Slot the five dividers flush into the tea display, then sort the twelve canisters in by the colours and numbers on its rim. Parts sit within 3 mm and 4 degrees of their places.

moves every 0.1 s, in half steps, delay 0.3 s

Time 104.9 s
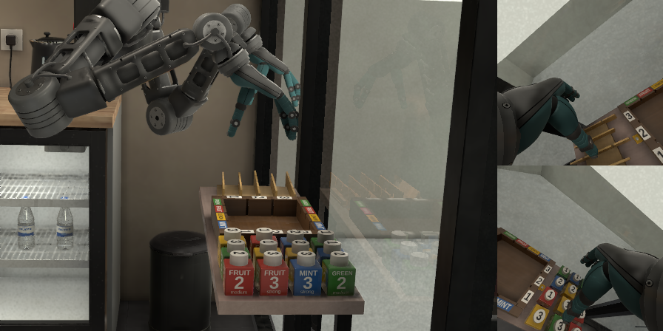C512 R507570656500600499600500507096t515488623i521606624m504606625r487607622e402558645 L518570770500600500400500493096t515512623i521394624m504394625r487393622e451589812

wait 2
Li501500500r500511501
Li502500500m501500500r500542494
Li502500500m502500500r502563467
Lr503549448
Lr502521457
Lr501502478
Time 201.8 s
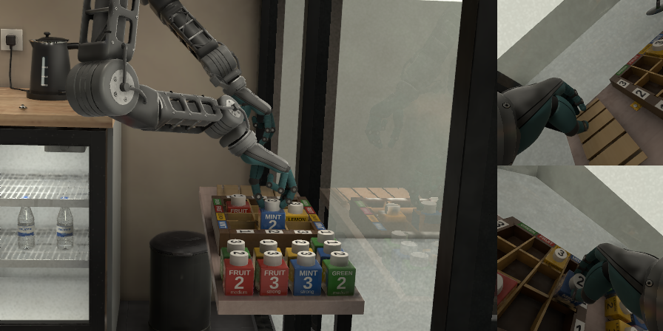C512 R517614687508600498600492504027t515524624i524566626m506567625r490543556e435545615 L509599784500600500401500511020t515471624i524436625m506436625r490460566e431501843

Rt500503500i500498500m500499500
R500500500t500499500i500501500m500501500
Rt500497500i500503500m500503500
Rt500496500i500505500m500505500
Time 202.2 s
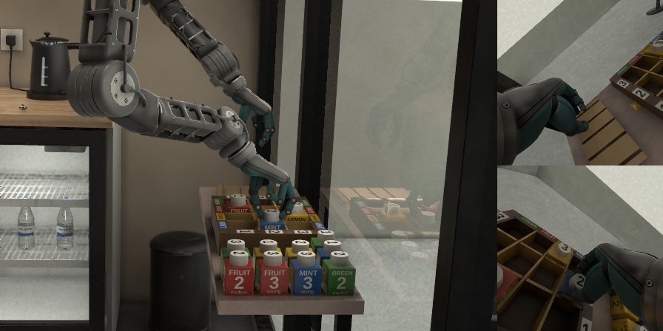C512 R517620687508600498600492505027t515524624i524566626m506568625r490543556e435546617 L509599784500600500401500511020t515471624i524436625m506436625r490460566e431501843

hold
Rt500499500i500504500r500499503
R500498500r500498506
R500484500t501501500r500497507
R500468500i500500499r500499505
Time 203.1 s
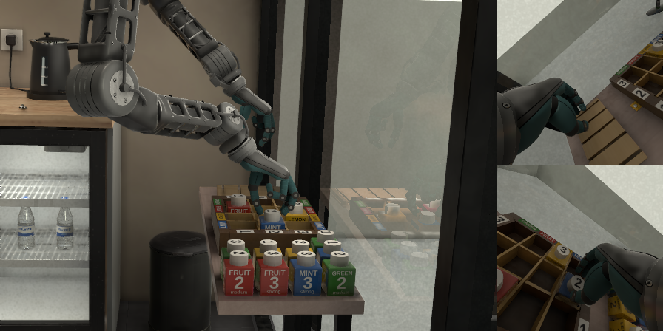C512 R517617687508600499600492505037t515521624i524573626m506573626r490540563e435545616 L509599784500600500401500511020t515471624i524436625m506436625r490460566e431501843

R562492435500498500500
R566498430502498499500
R569500428502496499500
R566502427
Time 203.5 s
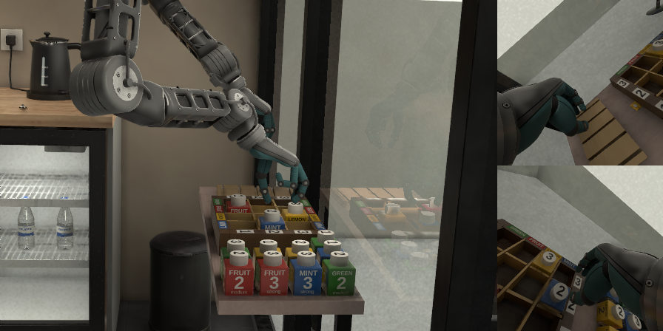C512 R523610681508600499600492505043t515518624i524576626m506576626r490540566e438543610 L509599784500600500401500511020t515471624i524436625m506436625r490460566e431501843

R559508437500498500500
R544516455
R524524476
R508528490
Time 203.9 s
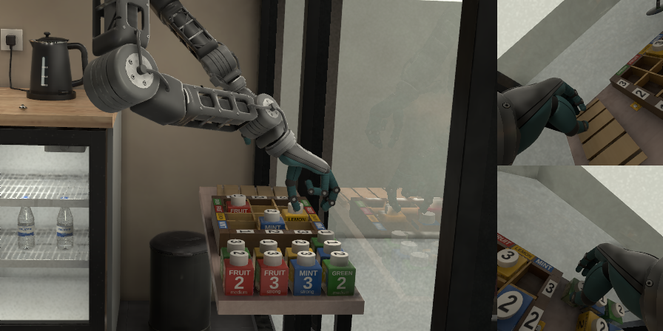C512 R537610665508600499599492507043t515518624i524576626m506576626r490540566e446538602 L509599784500600500401500511020t515471624i524436625m506436625r490460566e431501843

R499520498
hold
hold
hold
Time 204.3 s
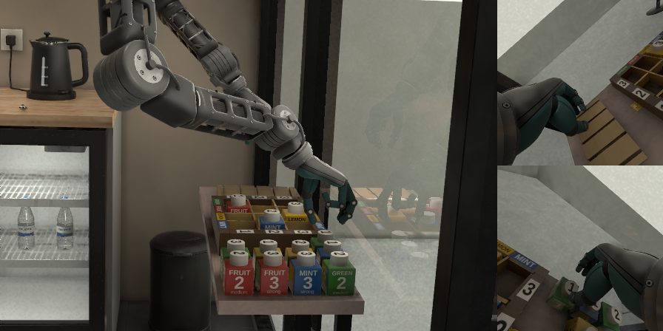C512 R543614658508600500599492508043t515518624i524576626m506576626r490540566e449538601 L509599784500600500401500511020t515471624i524436625m506436625r490460566e431501843

hold
R503514500
R503528500
R501534502
R500532500t500506500i500494500m500494500
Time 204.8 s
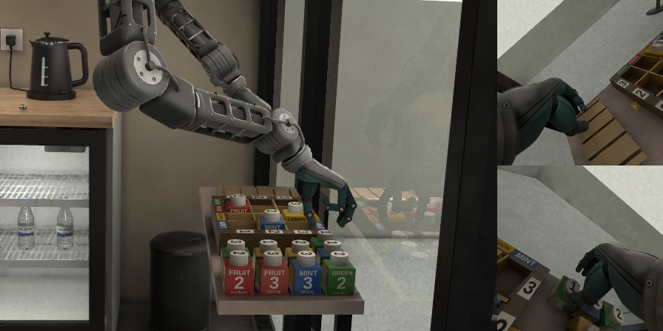C512 R543615658508600499599492508043t515518624i524576626m506576626r490540566e449538601 L509599784500600500401500511020t515471624i524436625m506436625r490460566e431501843

R500520500e505504507
R500508500t500505500i500494500m500494500e504500499
Rt500504500i500493500m500494500
Rt500504500i500494500m500494500
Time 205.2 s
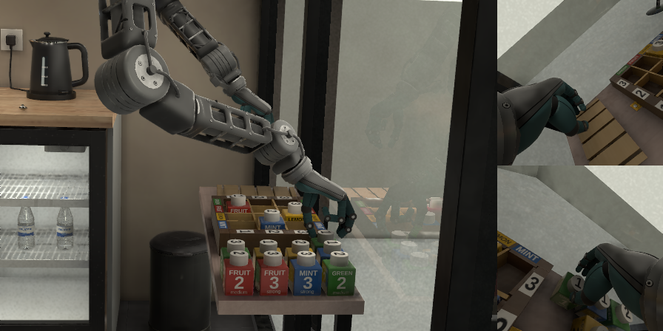C512 R544622658508600500599492508041t515519624i524575626m506575626r490540566e449540604 L509599784500600500401500511020t515471624i524436625m506436625r490460566e431501843

Rt501500500i500498499m500498499
Rt501505499i499497499m500497498
Rt501511498i499496499m500496498r500500497
Rt501514497i499494499m500494498
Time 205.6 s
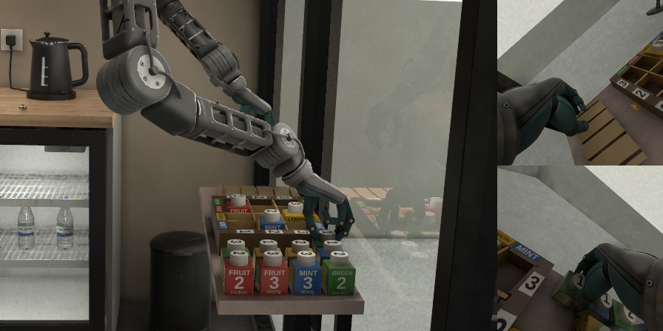C512 R544623658508600500599492508029t515523625i524567626m506568626r490540566e450540604 L509599784500600500401500511020t515471624i524436625m506436625r490460566e431501843

R500500500i499494498r500500497
R500484500t501513497i499492498m500492498r500500497
R500462500
R500430500t501514497m500493498r500500497
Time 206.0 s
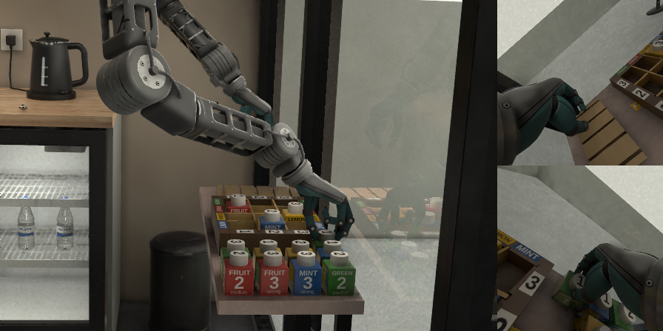C512 R544623658508600500599492508028t515524624i524567626m506568625r490540564e450540604 L509599784500600500401500511020t515471624i524436625m506436625r490460566e431501843

R498406501
R494404509r500501497
R486418525e503486481
R469442553e498502504
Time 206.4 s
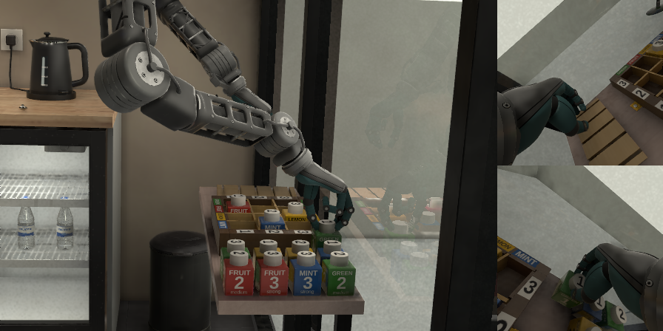C512 R544617658508600499599492508027t515524624i524566625m506567626r490540561e450538601 L509599784500600500401500511020t515471624i524436625m506436625r490460566e431501843

R453464576t501514497r500501498e488520528
R444484590e483532546
R442494592
R443498593
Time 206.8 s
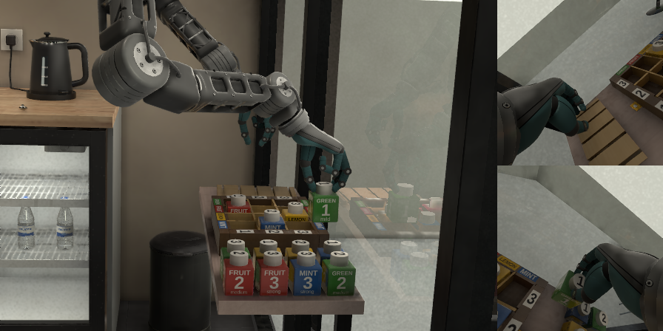C512 R540597664509600499599492508027t515524624i524566625m506567626r490541557e449535597 L509599784500600500401500511020t515471624i524436625m506436625r490460566e431501843

R443500593
R442500592
R442500592e486524564
R443500593
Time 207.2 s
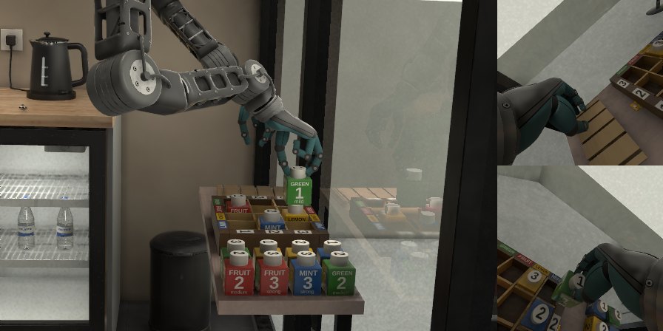C512 R528594684509600500599492508027t515524624i524566625m506567626r490542556e445542609 L509599784500600500401500511020t515471624i524436625m506436625r490460566e431501843

R445500592
R442502592
R442504589
R448510583e489506564
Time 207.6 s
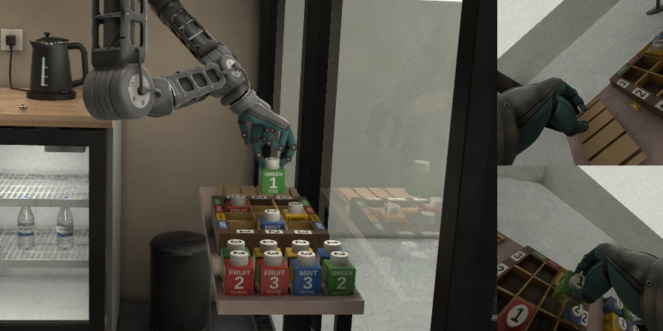C512 R515594705509600499599491508027t515524624i524566625m506567626r490542556e441548623 L509599784500600500401500511020t515471624i524436625m506436625r490460566e431501843

R455520572e494504555
R469534553
R480542534501498502500
R489544515
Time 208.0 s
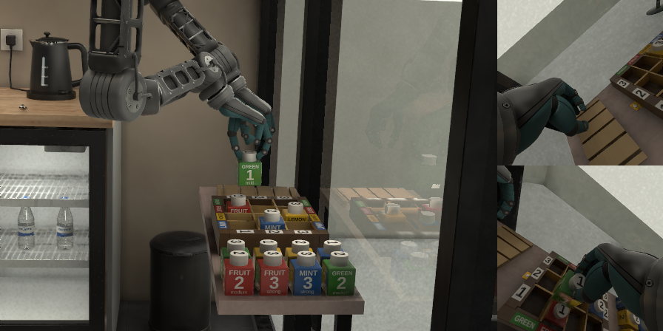C512 R503596724509600499599491508027t515524624i524566625m506567626r490542556e437550638 L509599784500600500401500511020t515471624i524436625m506436625r490460566e431501843

R496538505
R500522500
hold
R502500499
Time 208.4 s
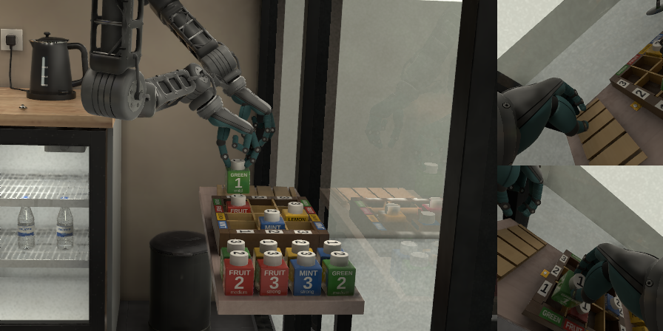C512 R498604733508600500599492509027t515524624i524566625m506567626r490542556e436551645 L509599784500600500401500511020t515471624i524436625m506436625r490460566e431501843

hold
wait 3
R500508500497504502500
R499514498497508502500
R498516501498506501500
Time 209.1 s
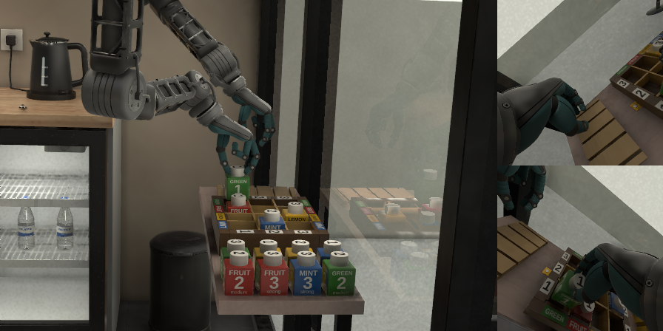C512 R498607733508600500599492509027t515524624i524566625m506567626r490542556e436551645 L509599784500600500401500511020t515471624i524436625m506436625r490460566e431501843

R498520501498502501500
R500528500
R502532499
R500536500
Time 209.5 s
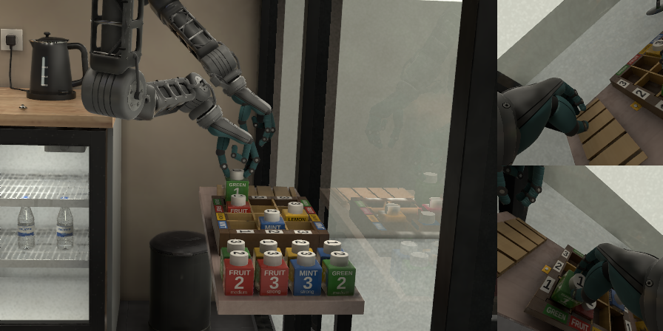C512 R497609733507600498600493505027t515524624i524566625m506567626r490542556e436551647 L509599784500600500401500511020t515471624i524436625m506436625r490460566e431501843

R500536500
R500528500
R500518500t501511498i499495499m500495499r500501500
Rt500504500i500498500m500498500
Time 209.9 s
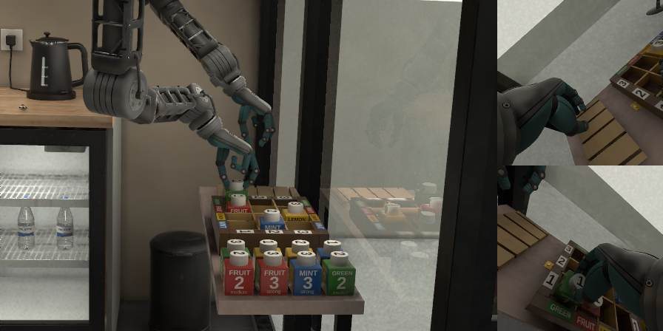C512 R497616732507600497600493505027t515524624i524566625m506567626r490542556e436551649 L509599784500600500401500511020t515471624i524436625m506436625r490460566e431501843

Rt500499500i500501500m500501500r500499500
Rt500497500i500503500m500503500r500499500
Rt500495500i500505500m500505500
Ri499507499m500506499r500499504
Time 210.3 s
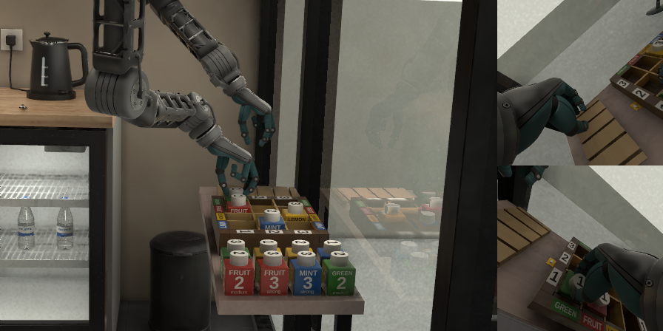C512 R498620733507600498600493505028t515523625i524566626m506568626r490543556e437551649 L509599784500600500401500511020t515471624i524436625m506436625r490460566e431501843

Rt500499499i499504499m500503499r500499506
R500496500t500501500i500502500r500500507
R500480500r500499506e504500495
R499464498e502500489
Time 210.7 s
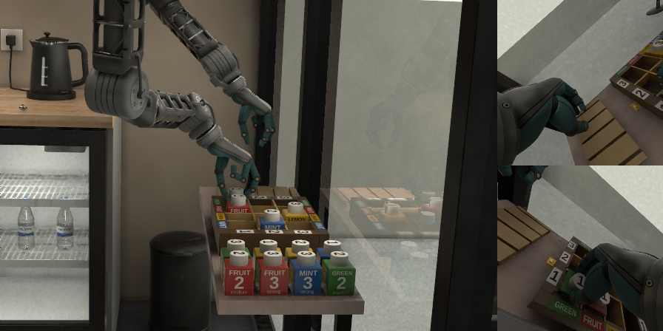C512 R497621732507600498600493505039t515519625i524573625m506573625r490541558e437551649 L509599784500600500401500511020t515471624i524436625m506436625r490460566e431501843

R501450487
R499446471t500498500i500502500m500502500r500500501
R500462437
R500480410
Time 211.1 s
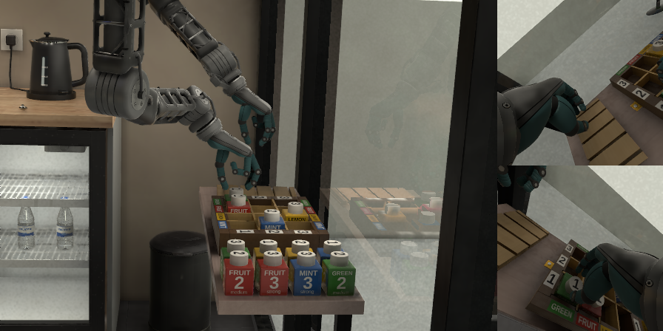C512 R497615732507600498600493505038t515520625i524574625m506574625r490540565e437551648 L509599784500600500401500511020t515471624i524436625m506436625r490460566e431501843

R499494393500498500500e486486400
R499498391500498497500e490478395
R499500391e490472398
R499502393500498500500e490464402
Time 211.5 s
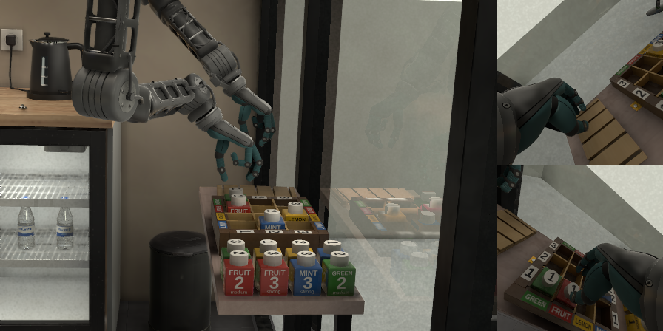C512 R497608717507600498600493505042t515518625i524575626m507576625r490540566e433550635 L509599784500600500401500511020t515471624i524436625m506436625r490460566e431501843

R499502393500498500500e491456404
R501500392e495450406
R501500392e498444409
R499500393500498500500e500436412
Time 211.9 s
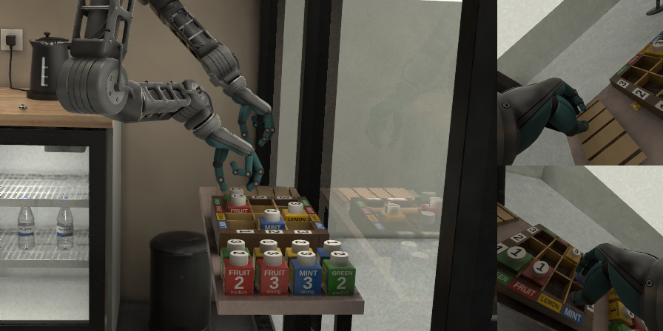C512 R497608696508600498599493507042t515518625i524576626m507576625r490540566e431544613 L509599784500600500401500511020t515471624i524436625m506436625r490460566e431501843

R499500393e502430416
R499502391e507426422
R498502392500500497500e509422428
R498504396
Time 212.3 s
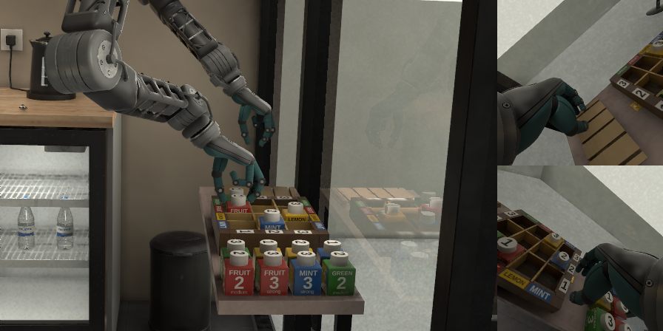C512 R497608672508600499599492508042t515518625i524576626m507576625r490540566e431531593 L509599784500600500401500511020t515471624i524436625m506436625r490460566e431501843

R499512411500498500500
R501522428
R501532456
R498534480
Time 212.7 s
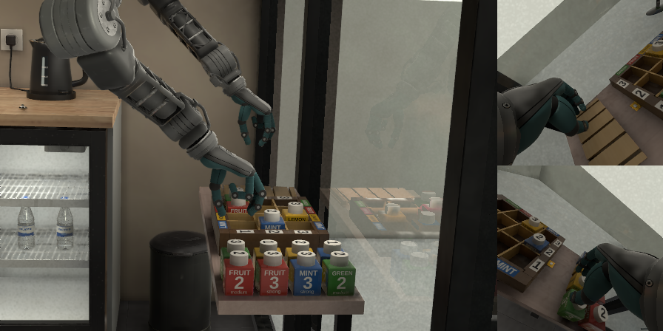C512 R497608649509600499599491508042t515518625i524576626m507576625r490540566e432515577 L509599784500600500401500511020t515471624i524436625m506436625r490460566e431502843

R499520496
R500506500
hold
hold
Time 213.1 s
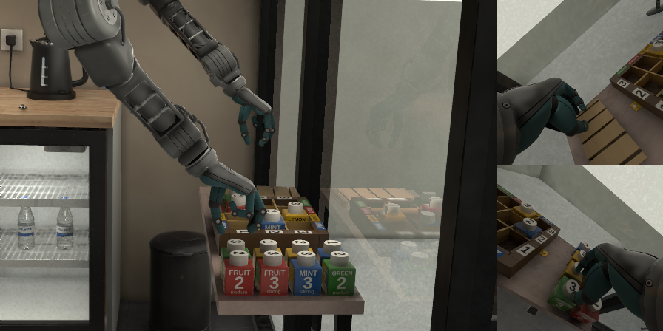C512 R496615638509600499599492509042t515518625i524576626m507576625r490540566e433510574 L509599784500600500401500511020t515471624i524436625m506436625r490460566e431502843

hold
R502514499
R504528499502498499500
R503534500
R500532500t500507500i500494500m500495500
